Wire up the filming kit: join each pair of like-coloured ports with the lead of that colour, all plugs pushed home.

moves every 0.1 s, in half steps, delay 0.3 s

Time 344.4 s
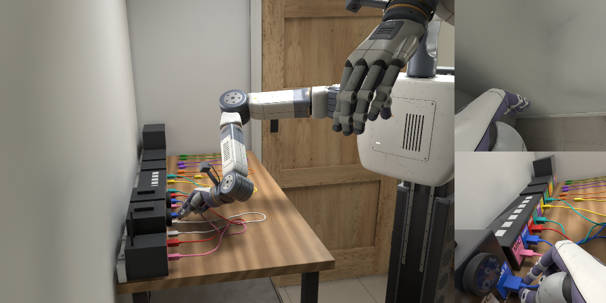C517 R460630515425566489485500599000t515537624i516556626m506544574r490540566l479540559e504559564 L548531388500600500577500563096t515512623i521394624m504394625r487393622l472396602e636525384

R486500496t503519493i504479492m500500497r500500497l500500497
R486500496t504524491i505475489
Rm500500497r500500497
Rt504523491m500500497r500500497l501501498
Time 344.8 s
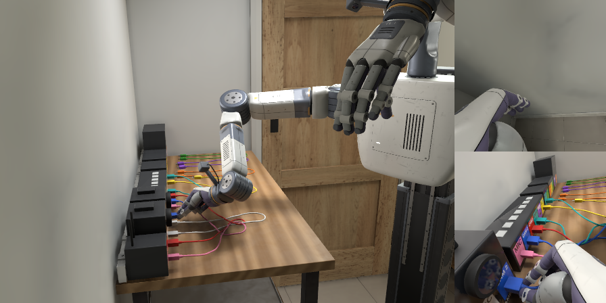C517 R460630516426566489485500599000t514537625i516554626m506544573r490540566l479540559e504559564 L548531388500600500577500563096t515512623i521394624m504394625r487393622l472396602e636525384

Rm500500497l501501498
Rm500500497r500500497l500501498
R486500496
R481502496m500500497r500501497l500500498
R477502495
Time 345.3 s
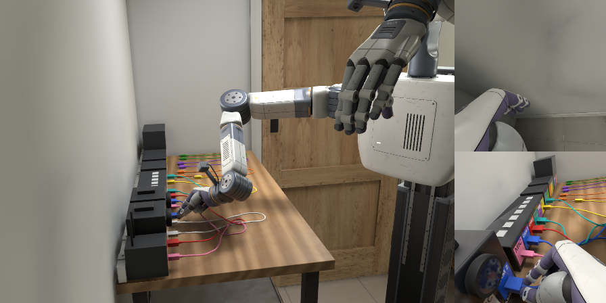C517 R460630515426566489485500599000t514539624i516554626m506544568r490540561l479540555e504559563 L548531388500600500577500563096t515512623i521394624m504394625r487393622l472396602e636525384

R474502496m500500497r500501498l500501498
R470502496
R468502495m500501498r499501498l500501498
R466502494
hold
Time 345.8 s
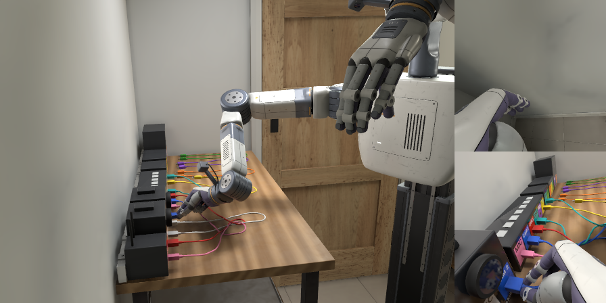C517 R459630515426566489485500599000t513539624i516554626m506544565r490541558l479541552e504559563 L549531388500600500577500563096t515512623i521394624m504394625r487393622l472396602e636525384

R473502495r500502499
R486502496
R490502497
R490502497
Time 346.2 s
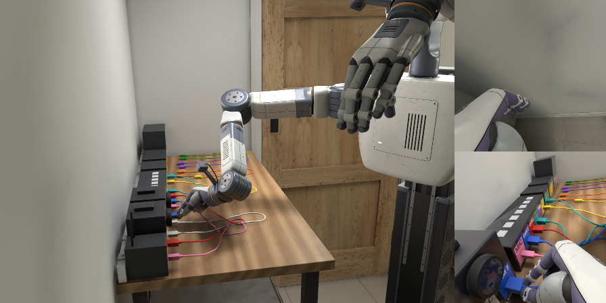C517 R459630515426567489486500599000t513539624i516554626m506545563r490542556l478542551e504559563 L549531388500600500577500563096t515512623i521394624m504394625r487393622l472396602e636525384

hold
hold
R495502497t504519492i504478491r500499501l500500501
R497502498t503506497i502493497m500499504r500498504
